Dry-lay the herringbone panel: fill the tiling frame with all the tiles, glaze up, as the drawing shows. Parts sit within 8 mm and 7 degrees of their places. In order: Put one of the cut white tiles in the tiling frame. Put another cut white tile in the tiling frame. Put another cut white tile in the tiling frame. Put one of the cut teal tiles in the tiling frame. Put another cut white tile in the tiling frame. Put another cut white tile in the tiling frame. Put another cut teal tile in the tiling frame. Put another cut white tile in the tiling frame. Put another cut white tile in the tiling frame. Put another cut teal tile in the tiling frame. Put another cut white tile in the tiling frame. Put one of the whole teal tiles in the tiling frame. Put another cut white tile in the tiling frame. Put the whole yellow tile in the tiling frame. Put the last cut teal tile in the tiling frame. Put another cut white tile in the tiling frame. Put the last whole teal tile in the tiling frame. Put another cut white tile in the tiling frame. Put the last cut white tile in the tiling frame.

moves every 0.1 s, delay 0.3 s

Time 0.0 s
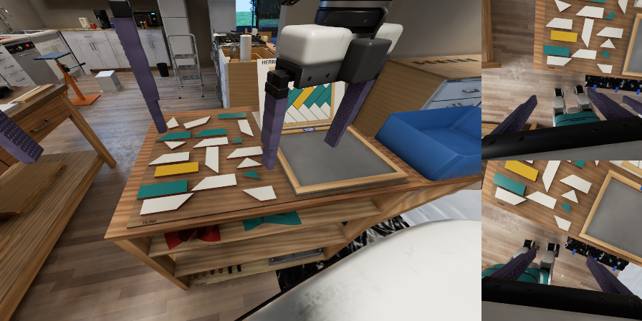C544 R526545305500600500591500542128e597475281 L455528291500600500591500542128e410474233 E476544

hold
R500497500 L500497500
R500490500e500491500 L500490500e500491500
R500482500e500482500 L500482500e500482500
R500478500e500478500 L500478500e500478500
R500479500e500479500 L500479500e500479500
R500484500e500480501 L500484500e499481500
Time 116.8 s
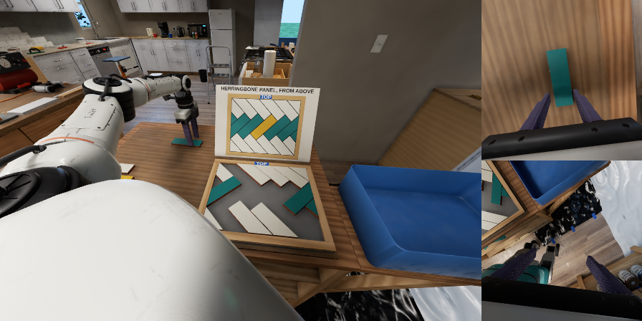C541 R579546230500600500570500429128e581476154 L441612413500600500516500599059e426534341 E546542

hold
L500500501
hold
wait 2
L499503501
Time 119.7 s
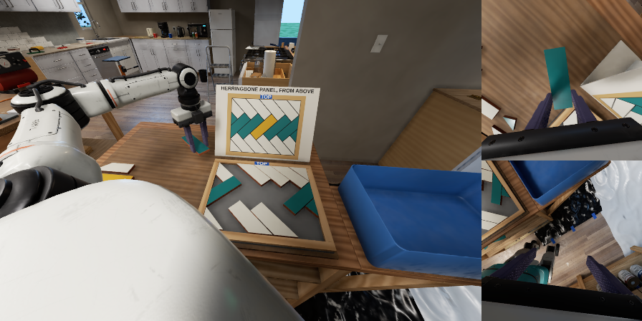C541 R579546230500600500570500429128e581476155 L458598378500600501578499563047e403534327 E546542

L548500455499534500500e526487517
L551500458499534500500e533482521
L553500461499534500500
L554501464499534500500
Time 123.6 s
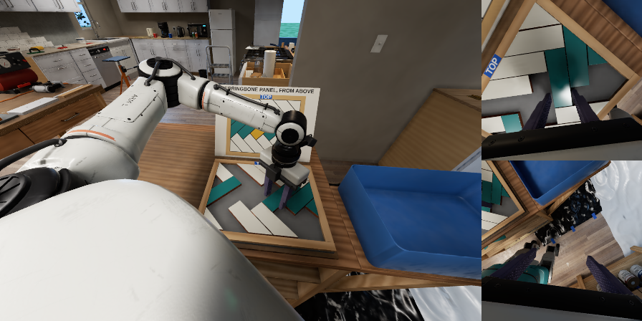C541 R579546230500600500570500429128e581476154 L526609328500600500564500423053e455525345 E546542

hold
L500499500
hold
hold
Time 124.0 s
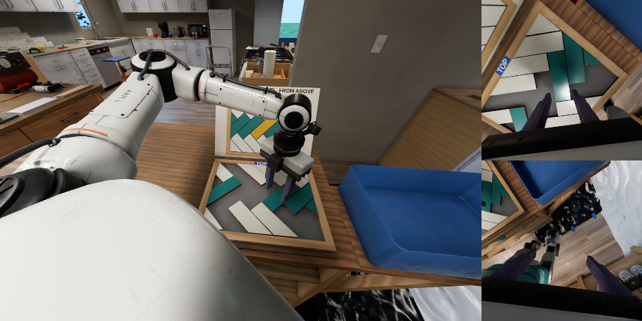C541 R579546230500600500570500429128e581476155 L526601328500600500564500423053e454522345 E546542

B499500503
B494500515
B487500532
L498500500 B480499548
R498499500 B476499558
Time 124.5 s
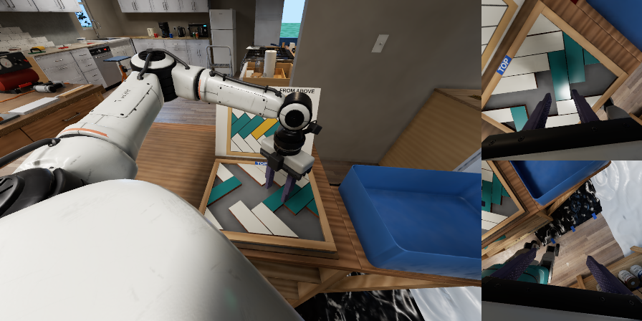C542 R579546230500600500570500429128e581476154 L526601328500600500564500423053e454522345 E546542

L499499500e500495499 B474498564
R500500501 Le501495499 B474498565
L500500500 B476499560
B480499549
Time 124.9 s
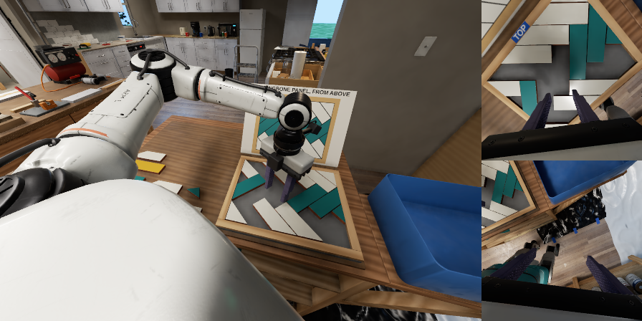C541 R579546230500600500570500429128e581476153 L526601328500600500564500423053e458522347 E546542

B486499534
R502501499 B494500517
R502501499 L502500499
hold
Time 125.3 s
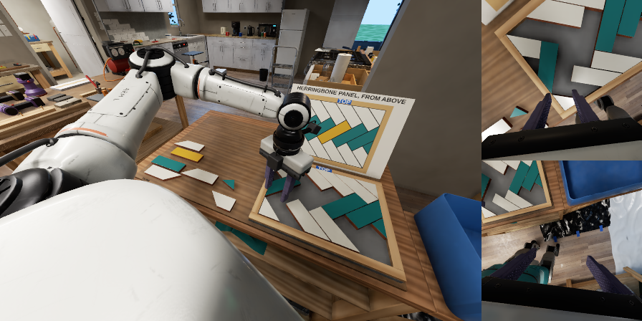C542 R579546230500600500570500429128e581476154 L526601328501600500564500423053e456521346 E546542

R500500500 L501500500
hold
hold
hold
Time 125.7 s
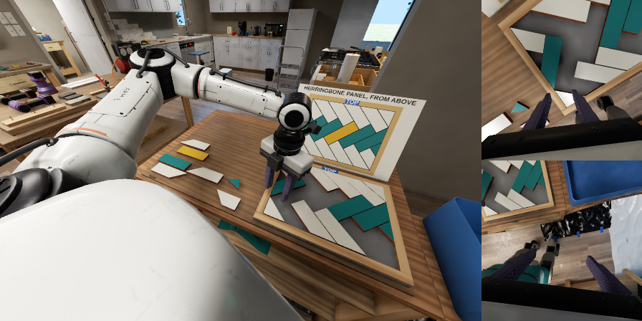C542 R579546230500600500570500429128e581476154 L526601328500600500564500423053e454521344 E546542

R506504499e509507499 L495500506500504500505
R514510497e517515497 L487501512500509500500
R524519494e519519494 L477501521500515500500
R531525493 L467502529500521500500
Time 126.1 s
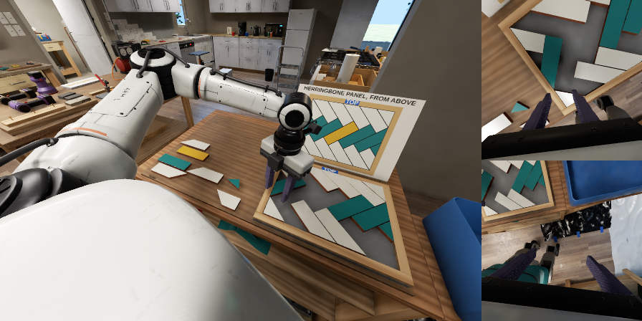C542 R580546230500600500570500429128e581476154 L526601328500600500563500422053e454521345 E546542

R532526492 L458502534500526500500
R530522493 L452502535500528500500
R524514495 L449502532500529500500
R516506496 L447503530501530500500
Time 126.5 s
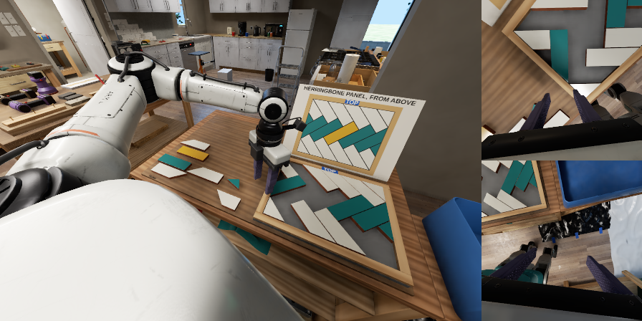C541 R591555227499600500570500429128e588483153 L514601338500600500541500409058e442523344 E546542

R508502498 L446508526501530501500
L447513522501529501500
L451518517500526501500
L458520513500522501500
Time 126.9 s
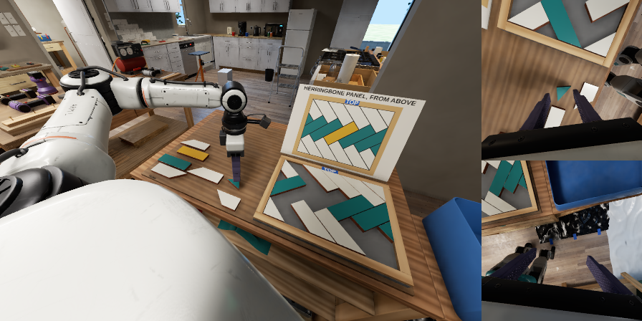C541 R600560225500600500570500429128e592489150 L492603352501600500499500400058e420529338 E546542

L470517509501516501500
L481512505501510500500
L491506502
hold
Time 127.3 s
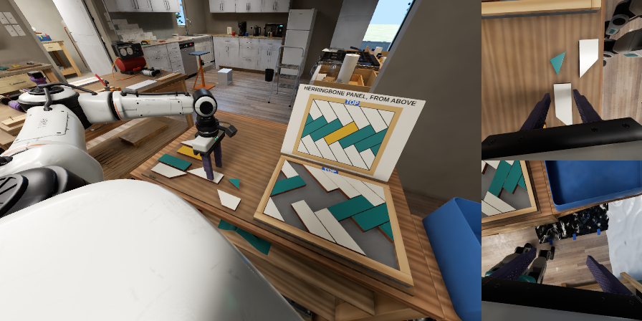C541 R600560225500600500570500429128e592489150 L472610358500600499464499407058e405534329 E546542

hold
hold
hold
hold
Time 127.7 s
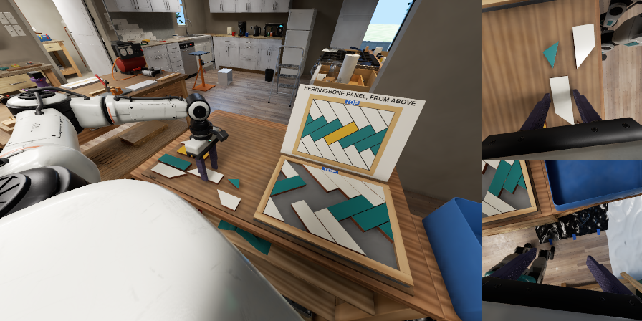C541 R600560225500600500570500429128e592489150 L468613359501600500458500409058e401535326 E546542

hold
L501499500
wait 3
L500503501500501500500
L500506501
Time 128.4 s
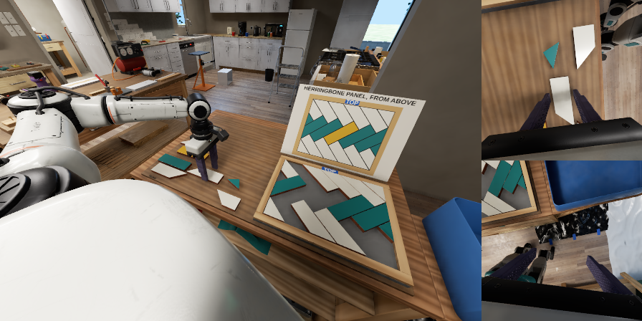C541 R600560225500600500570500429128e592489150 L469612359500600500458500409058e402535326 E546542

L499507500
L499506500500500500460
L500504500500500500460
L500502500500500500460
L500501500500500500460
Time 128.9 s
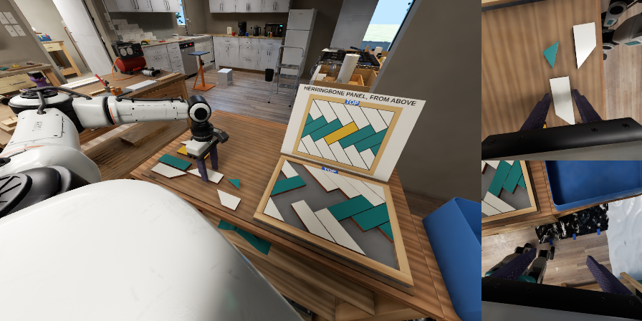C541 R600560225500600500570500429128e592489150 L468614359500600500458500409058e402535326 E546542

L500499500500500500490
L500490500500500500490
L502479499500499500490
L508472497500496500500
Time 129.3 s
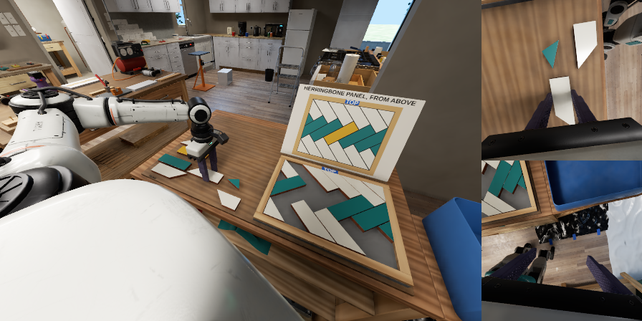C541 R600560225500600500570500429128e592489150 L468615359500600500458500409047e402536326 E546542

L517471494500491500500
L531476489500483501500
L544481484500475501500e532486522
L553488480500470500500e541483525
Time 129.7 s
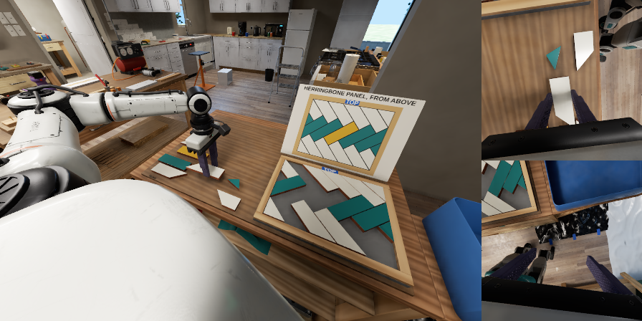C541 R600560225500600500570500429128e592489150 L471606359501600500462500408047e402535326 E546542

L558493478500467499500e547481524
L560497475500465499500
R500499500 L560498474500465499500
L559500473499465499500
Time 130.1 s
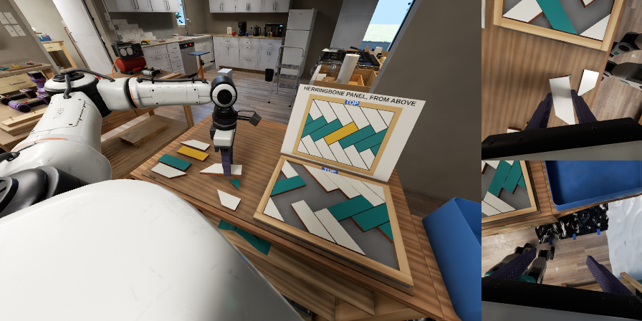C541 R600560225500600500570500429128e592489150 L491599351499600500499500400047e415530335 E546542

L559500472499465499500e560488508
L558500471500465499500
L557499470500465499500
L557499468500465499500
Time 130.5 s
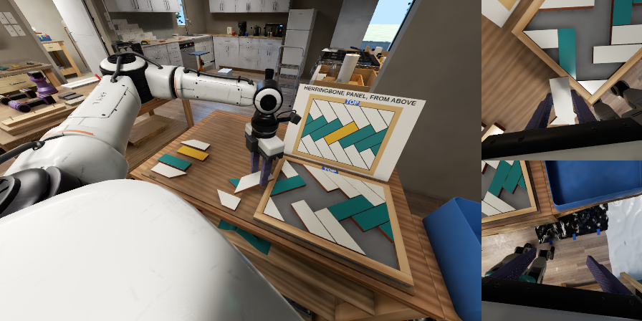C541 R600560225500600500570500429128e592489150 L517599340500600500549500413047e439523344 E546542

L557500468500465499500e560494488
L556499467500465499500e559496483
L555500466500465499500e556498478
L554504466500466499500e553501474
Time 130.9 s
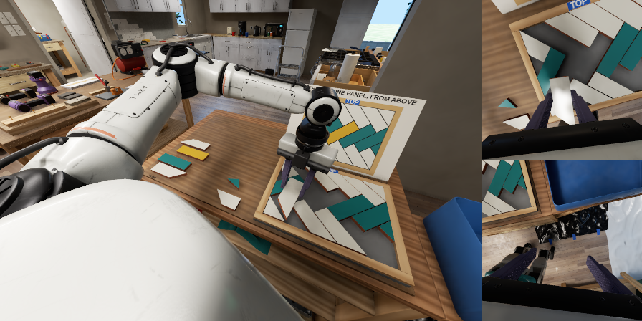C542 R600559225500600500570500429128e592489150 L542598327499600500586501449047e466519343 E546542

L551509467500467499500e552505470
L545514470500470499500e545509470
L538517474500474499500
L528515482500482499500
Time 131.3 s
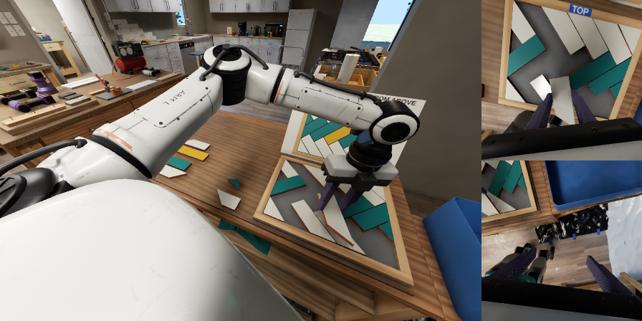C541 R600560225500600500570500429128e592489150 L565600312499600500600501498047e492519334 E546542

L517511489500489499500
L508506496500494499500
hold
hold
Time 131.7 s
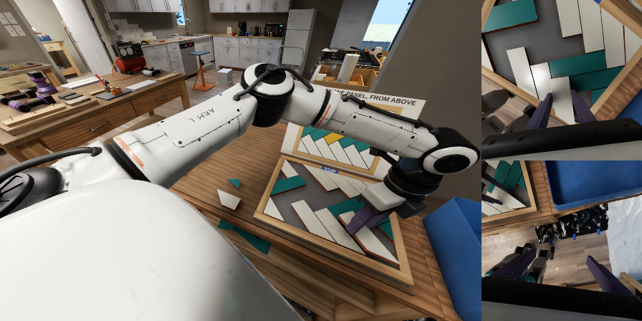C541 R600560225500600500570500429128e592489150 L580606302499600500595501531047e509523322 E546542

hold
hold
hold
L500502500
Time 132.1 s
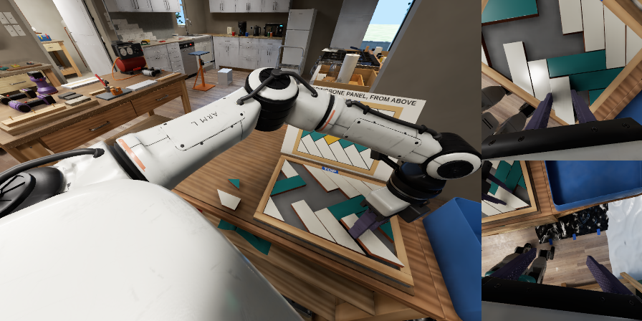C541 R600560225500600500570500429128e592489150 L581607302500600500594500534047e510525320 E546542

L499504500
L499506500
L500507500
L500506500
L500504500
hold
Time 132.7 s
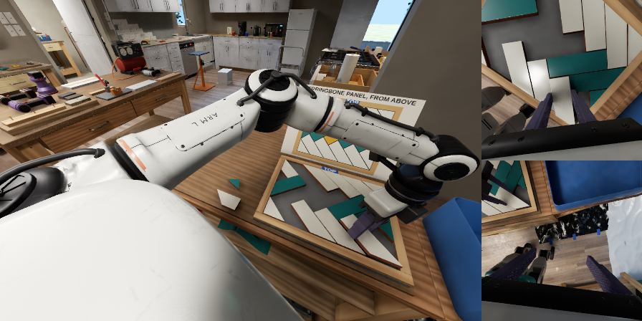C541 R600560225500600500570500429128e592489150 L581609302500600500594500534047e510526320 E546542

hold
hold
L500500500500500500510
L500500500500500500506
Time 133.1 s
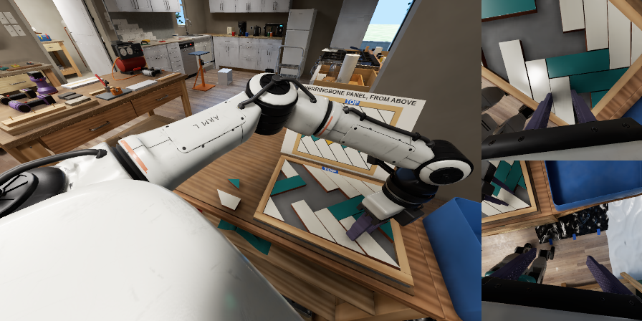C541 R600560225500600500570500429128e592489150 L581611302500600500594500534047e511527320 E546542

hold
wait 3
L496496503500502500500
L491489508500505500500
L481483516500510500500
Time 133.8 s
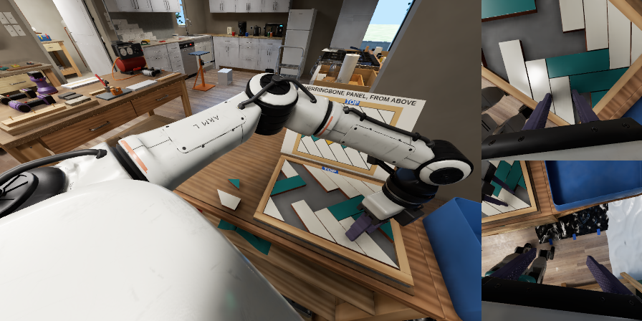C541 R600560225500600500570500429128e592489150 L581611302500600500594500534053e511527320 E546542

L470481525500516500500e469484525
L461482533500521500503e458484530
L454485538499524500500e452490531
L451490539499525501500e449494528
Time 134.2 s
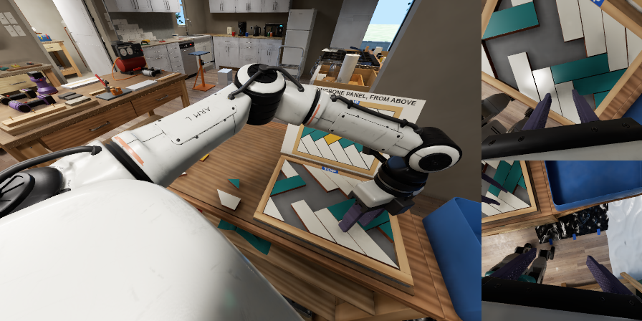C541 R600560225500600500570500429128e592489150 L575606307500600500597500523053e506524325 E546542

L450494539500525501500
L449497539500526501500
L449499539500526501500
L449500538500526501500e447502510
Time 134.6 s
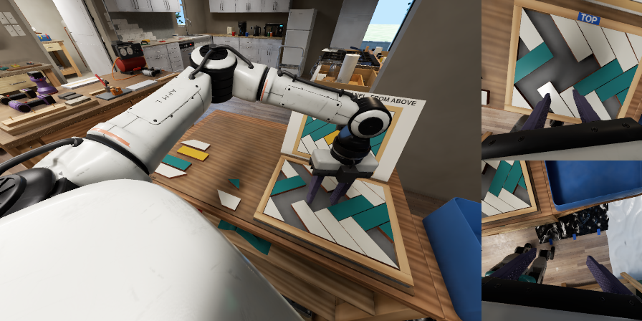C542 R600560225500600500570500429128e592489150 L555600323501600500599499488056e485519337 E546542

L449500538501526501500
L448500537501526501500
L448500536500526501500
L448500536500526501500
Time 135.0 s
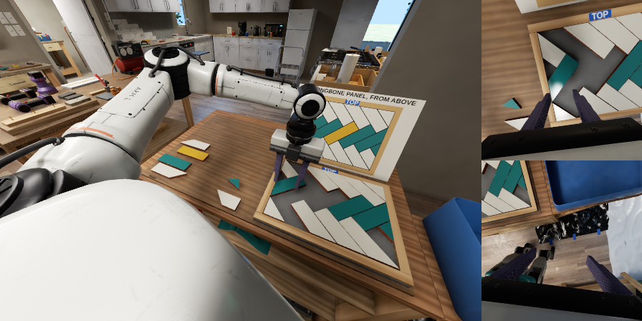C542 R600560225500600500570500429128e592489150 L533599339501600500587499451056e461520344 E546542

L447500536500526501500e455506492
L447500535500526501500e456506489
L446500534501526501500e459508487
L446501534501527501500
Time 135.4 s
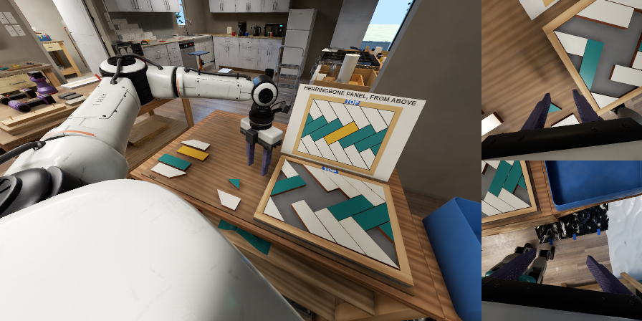C542 R600560225500600500570500429128e592489150 L510599355501600500562499421056e438524344 E546542

L446500533500527501500
L446500533500526500500
L445500532501526500500
L445504531501526501500
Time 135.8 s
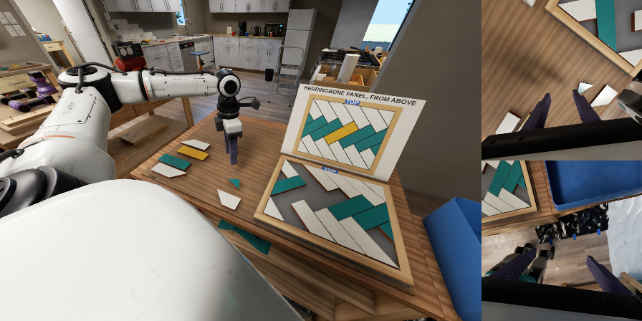C541 R600560225500600500570500429128e592489150 L486599370501600500527499404056e420528338 E546542

L446510530501526501500
L450518528500524501500
L456524524501521501500
L466525519501517500500
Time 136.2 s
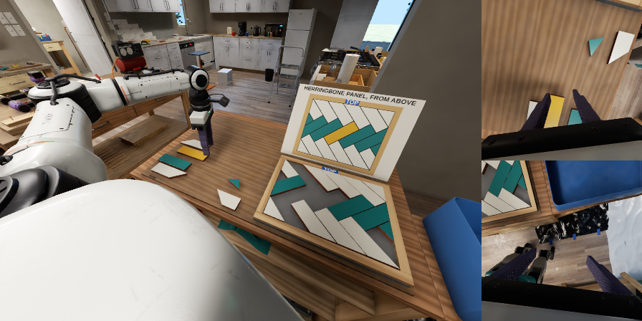C541 R600560225500600500570500429128e592489150 L462601383501600500489500401056e409532332 E546542

L477520513501511500500
L487512507501506501500
L495505503
hold
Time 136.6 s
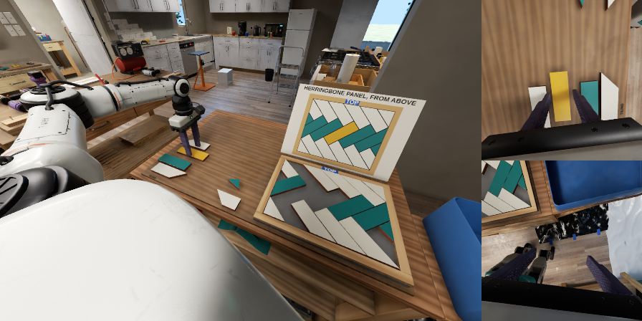C541 R600560225500600500570500429128e592489150 L445610392501600499461500408056e405534329 E546542

L501499500500500500500
hold
hold
L501502500
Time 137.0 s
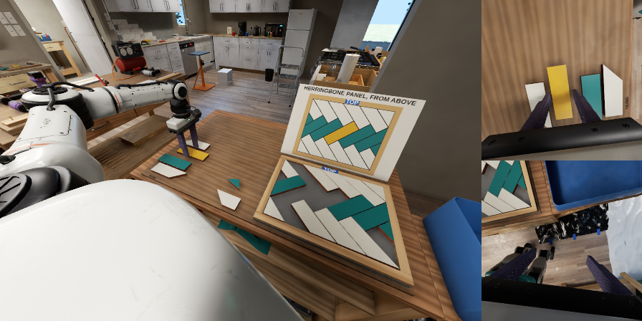C541 R600560225500600500570500429128e592489150 L442613393500600500458500409056e405535329 E546542

L501505500
L500507500
L500506500
L500504500
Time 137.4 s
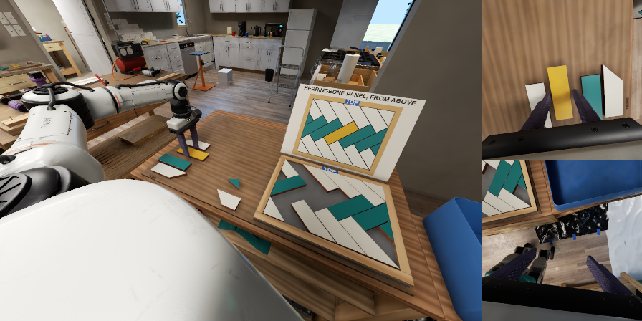C541 R600560225500600500570500429128e592489150 L443613393500600500458500409056e405535329 E546542

hold
hold
L500500500500500500460
L500500500500500500460
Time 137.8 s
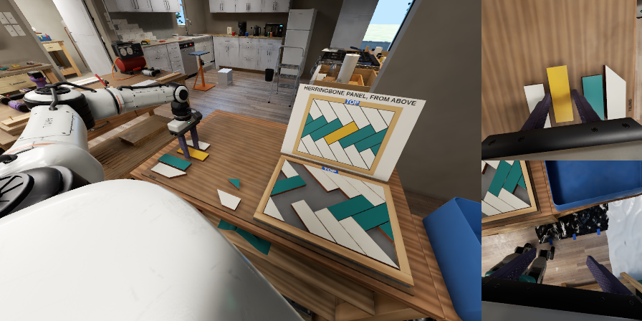C541 R600560225500600500570500429128e592489150 L443615393500600500458500409056e406535329 E546542

L500500500500500500460
L500500500500500500460
L500500500500500500490
L500500500500500500490
L500500500500500500490
